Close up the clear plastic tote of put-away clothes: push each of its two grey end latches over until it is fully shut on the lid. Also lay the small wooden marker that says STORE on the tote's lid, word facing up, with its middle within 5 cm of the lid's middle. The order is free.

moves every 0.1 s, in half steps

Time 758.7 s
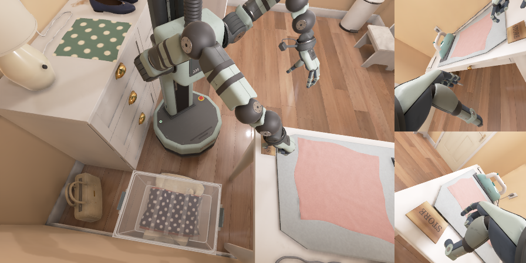C563 R577652310500600499599500484041t512503598i513576599m505537563r492534556e503579356 L608637380500600500435500576081t513510603i518411604m503411605r489410602e600581465

L496496500
R496498500
hold
hold
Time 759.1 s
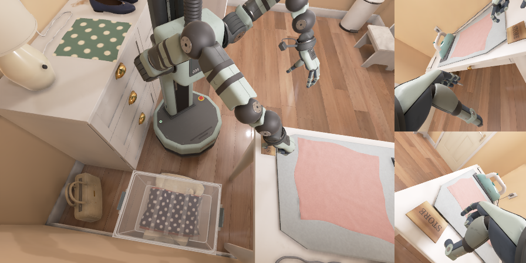C563 R576651310500600499599500484041t512503598i513576599m505537563r492534556e503579356 L608637380500600500435500576081t513510603i518411604m503411605r489410602e600581465

R498506522
R499514546e496484518
R501520568e488478520
R500522578e484478518
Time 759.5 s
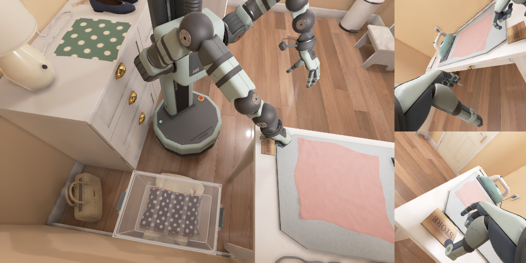C563 R577655320500600499599500484041t512503598i513576599m505537563r492534556e502576359 L608637380500600500435500576081t513510603i518411604m503411605r489410602e600581465

R499524566e488486512
R499524546e494496500
R499526526e498504488 L498500500
R498528514e498510480
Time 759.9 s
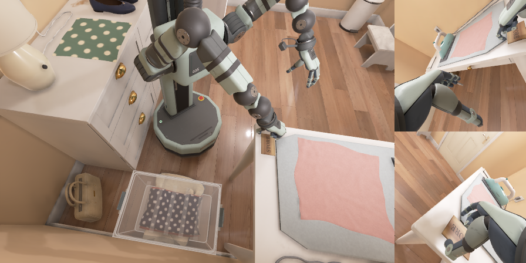C563 R577660329500600499599500484041t512503598i513576599m505537563r492534556e500574360 L608637380500600500435500576081t513510603i518411604m503411605r489410602e600581465

R498528504
R498526502t501502498i500498498
R498518500t501505494i500495494
R496512500
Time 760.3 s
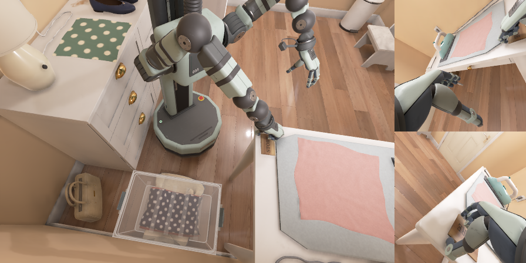C563 R577665329500600499599500484036t513506594i513572595m505537563r492534556e501576358 L608637381500600500435500576081t513510603i518411604m503411605r489410602e600581465

R496512500t500505495i500495495
R498510500t500505497i500495497
Rt500501500i500499500
Rt500503500i500497501m500500499r500500499 L498498500
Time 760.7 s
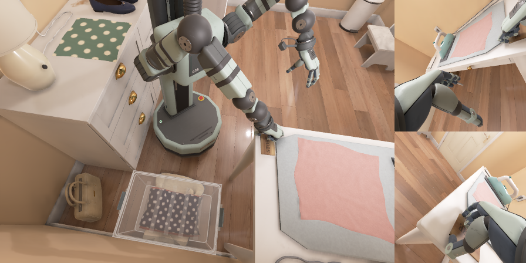C563 R577666329500600499599499484032t513509591i513571592m505537562r492534556e501576358 L608637381500600500435500576081t513510603i518411604m503411605r489410602e600581465

R498498502t500504501i501495501m500500497r500500497
R498492502t500504500
R498486500i501495500m500500497
R498480500t500504499i500496499m500500497r500500498
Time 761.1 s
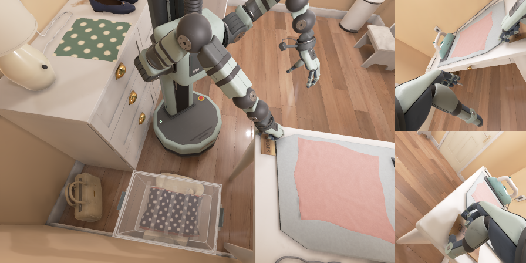C563 R577664329500600499599500484031t513509592i513570593m505537559r492534553e501576358 L608637380500600500435500576081t513510603i518411604m503411605r489410602e600581465

R498474502
R498472502
R498472500m500500497r500500498
R498474500
